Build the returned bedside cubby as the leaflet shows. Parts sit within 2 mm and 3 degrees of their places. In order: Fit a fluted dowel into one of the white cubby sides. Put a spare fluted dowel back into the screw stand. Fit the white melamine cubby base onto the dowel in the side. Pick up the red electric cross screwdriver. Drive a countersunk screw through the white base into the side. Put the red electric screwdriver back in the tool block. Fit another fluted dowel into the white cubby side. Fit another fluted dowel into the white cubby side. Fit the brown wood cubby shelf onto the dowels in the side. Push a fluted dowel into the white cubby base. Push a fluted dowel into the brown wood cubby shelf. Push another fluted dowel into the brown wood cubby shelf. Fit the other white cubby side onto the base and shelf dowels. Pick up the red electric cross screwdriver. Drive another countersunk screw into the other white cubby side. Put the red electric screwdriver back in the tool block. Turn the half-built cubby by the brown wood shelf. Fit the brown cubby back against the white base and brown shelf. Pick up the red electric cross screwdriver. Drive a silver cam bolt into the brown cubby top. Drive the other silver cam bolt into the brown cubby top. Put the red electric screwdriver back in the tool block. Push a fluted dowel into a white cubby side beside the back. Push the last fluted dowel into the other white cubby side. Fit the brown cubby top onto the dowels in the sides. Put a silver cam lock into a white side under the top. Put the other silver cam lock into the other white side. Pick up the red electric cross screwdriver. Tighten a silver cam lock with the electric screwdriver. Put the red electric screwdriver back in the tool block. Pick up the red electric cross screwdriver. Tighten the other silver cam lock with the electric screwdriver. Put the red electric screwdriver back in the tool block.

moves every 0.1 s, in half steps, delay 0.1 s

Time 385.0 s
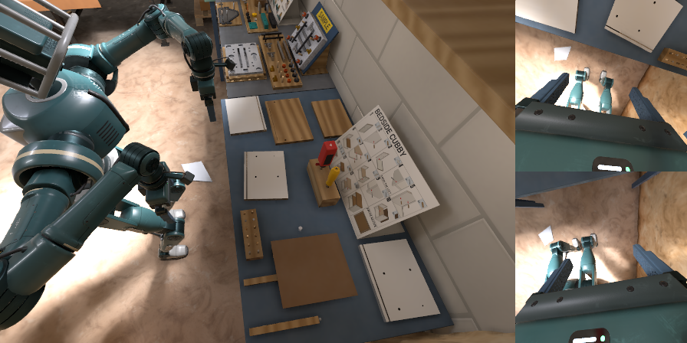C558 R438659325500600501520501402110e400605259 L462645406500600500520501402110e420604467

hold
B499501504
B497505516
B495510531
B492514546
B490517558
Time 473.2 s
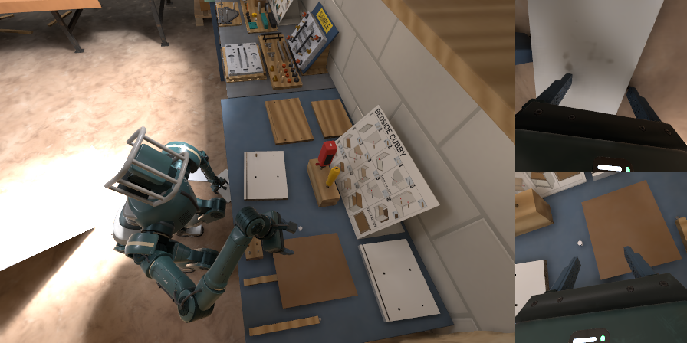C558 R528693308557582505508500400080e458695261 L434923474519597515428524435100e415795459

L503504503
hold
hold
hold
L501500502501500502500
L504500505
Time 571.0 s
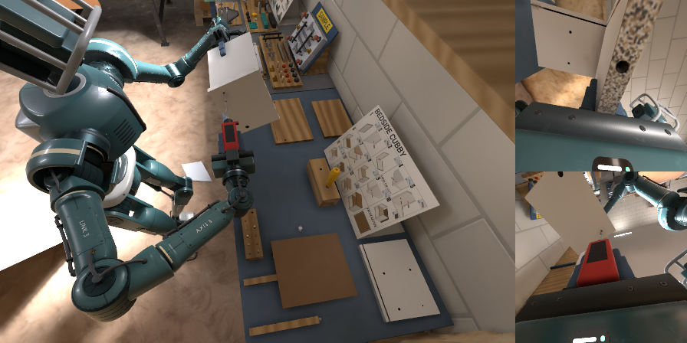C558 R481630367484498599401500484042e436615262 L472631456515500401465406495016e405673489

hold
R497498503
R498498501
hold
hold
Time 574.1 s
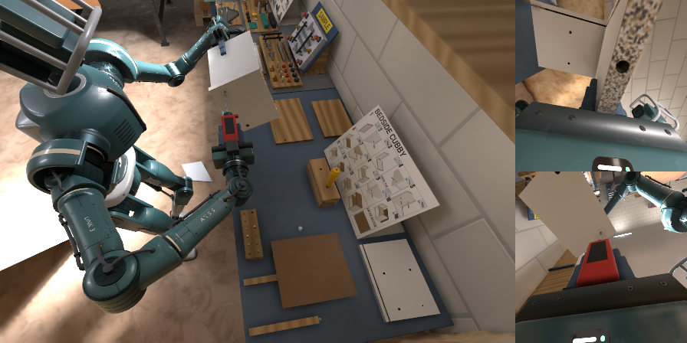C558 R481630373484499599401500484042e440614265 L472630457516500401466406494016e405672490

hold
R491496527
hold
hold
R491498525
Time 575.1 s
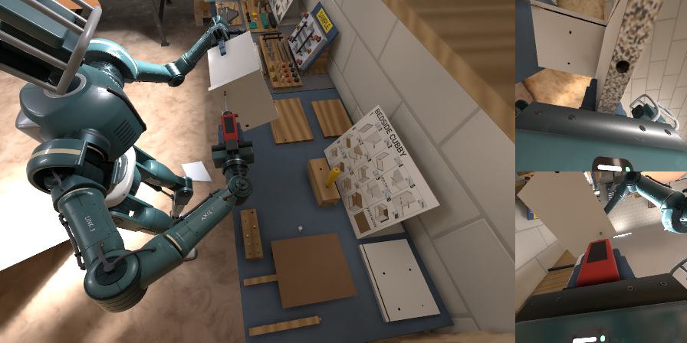C558 R481630374484498599401501484042e440614265 L472630457516500401466406494016e405672490

R493496524
hold
hold
R493498524
hold
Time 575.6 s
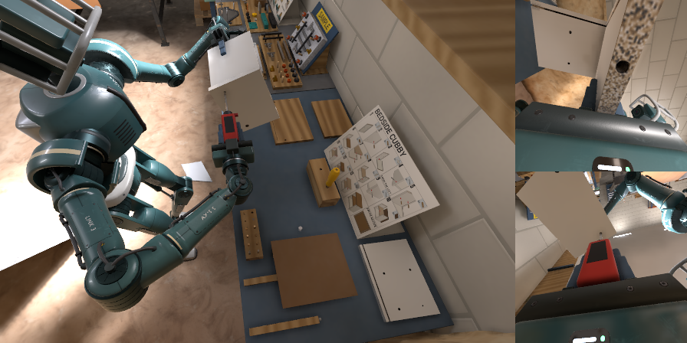C558 R481630375484498599401501484042e440614266 L472630457516500401466406494016e405672490

hold
R490496523
hold
R492496523
hold
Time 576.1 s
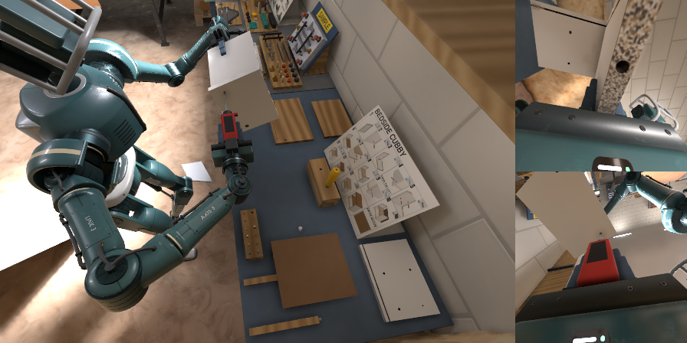C558 R480630375484499599401501484042e440614266 L472630457516500401466406494016e405672490

R493498524
hold
hold
hold
R492496523
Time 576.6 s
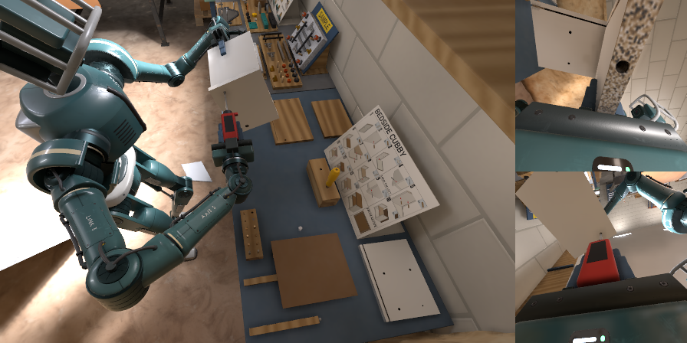C558 R480630375484498599401501484042e441614266 L472630457516500401467406494016e405672490

L499494475
hold
R492498523
hold
R492498523
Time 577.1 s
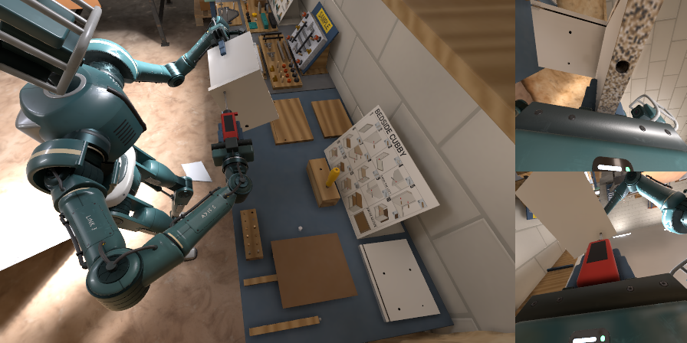C558 R480630376484498599401501484042e441614266 L472630457516500401467406494016e405672490

hold
R492496523
hold
hold
R492498523
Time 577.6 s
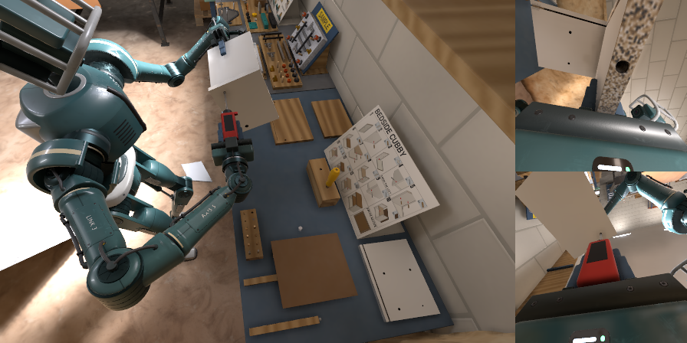C558 R480630376484499599401501484042e441614266 L472630457516500401467406495016e405672490

hold
hold
hold
R494496522
hold
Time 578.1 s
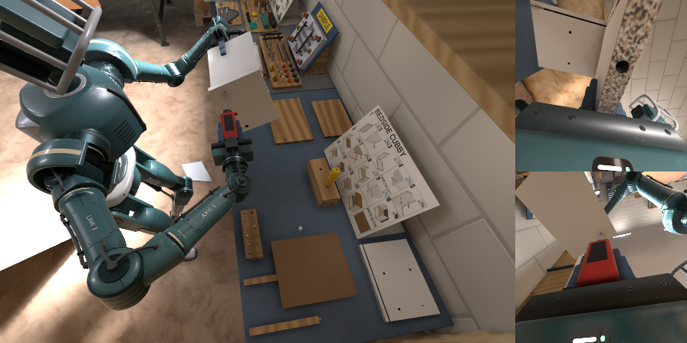C558 R480630376484498599401502484042e441614266 L472630457516500401467406494016e405672490

hold
hold
hold
hold
R492498523
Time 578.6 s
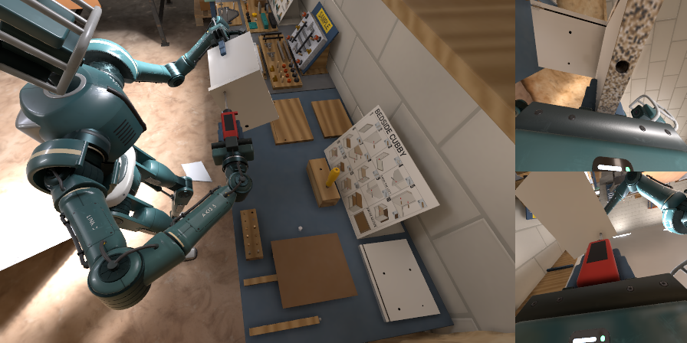C558 R480630376484499599401502484042e441614266 L472630457516500401467406494016e405673490

R491498525
R491496527
R491496527
hold
hold
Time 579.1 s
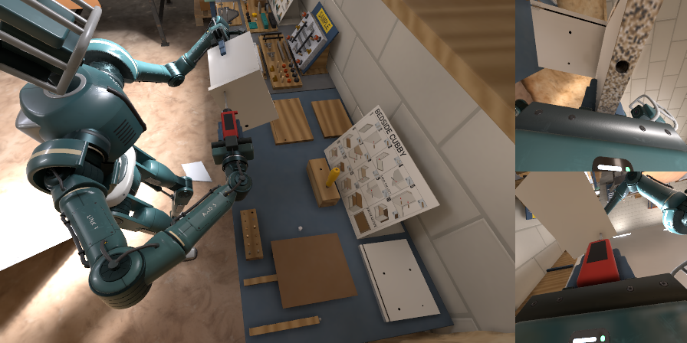C558 R480630377484498599401502484042e441614267 L472630457516500401467406494016e405672490

R491496525
R491496527
hold
hold
hold
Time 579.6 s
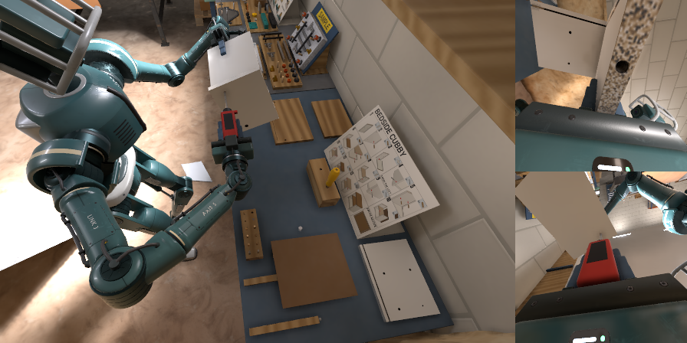C558 R480630377484499599401502484042e442614267 L472630457516500401467406494016e405672490

R491498525
hold
R491496527
hold
hold
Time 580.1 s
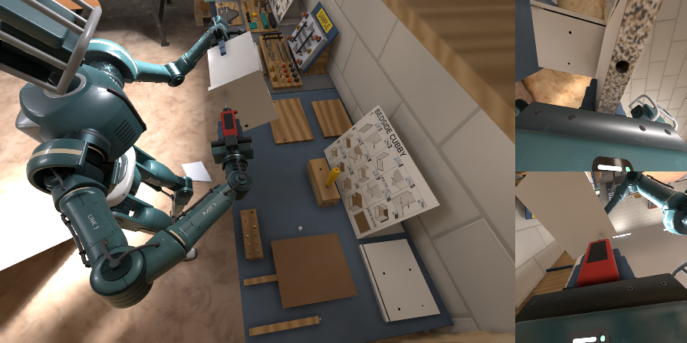C558 R480630378484498599401502484042e442614267 L472630457516500401467406494016e405672490

hold
hold
R491498527
hold
hold
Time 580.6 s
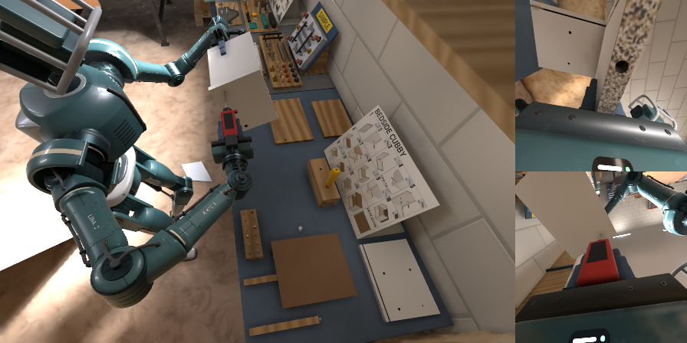C558 R480630378484498599401502484042e442614267 L472630458516500401468406494016e405672490

hold
R491496527
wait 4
R490498528
hold
hold
R491496527
hold
hold
R490496530
hold
hold
hold
R492498523 L499494470
R491498514 L498494473
R496498500 L497494477
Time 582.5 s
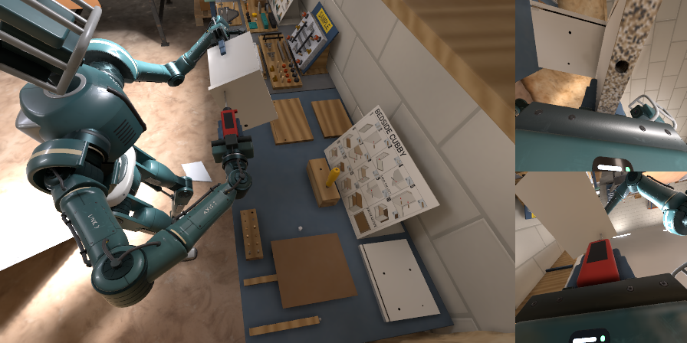C558 R480630378484498599401502484042e442615267 L472631457516500401467406495016e405672490

R498496484 L498494484
R503496464 L499494492
R507498448e475498480
R506498455
R501498476
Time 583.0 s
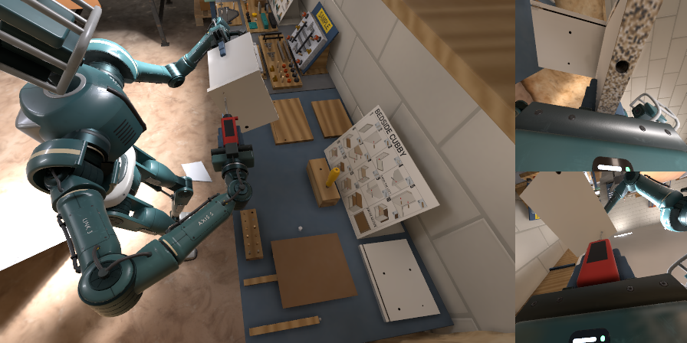C558 R481630369484498599401500484042e437615263 L472631456515500401465406495016e406673489

R501498491
R500498496
hold
hold
hold
R498498501
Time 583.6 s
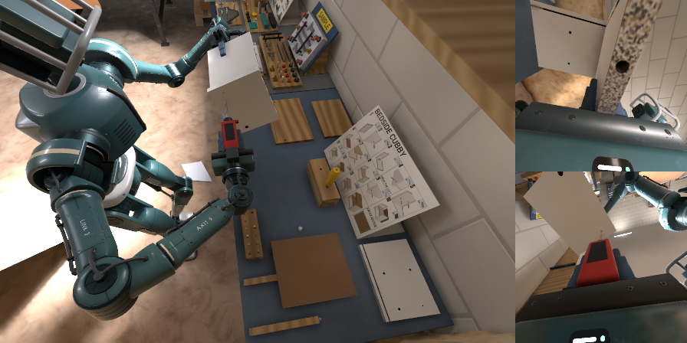C558 R481630368484498599401500484042e436615262 L472631456515500401465406495016e406673489

hold
L497490499
hold
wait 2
R497498499499498496500
R497498499495498493500
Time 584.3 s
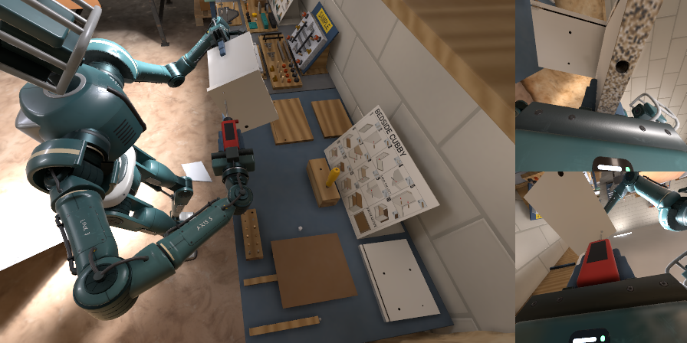C558 R481630368484499599401501484042e436615263 L472630456515500401465406495016e406673489

R499496496490494485500
R498496494481490475500
R498494490475488465500
R500492489470486458500
R499492487468484457500e501454514
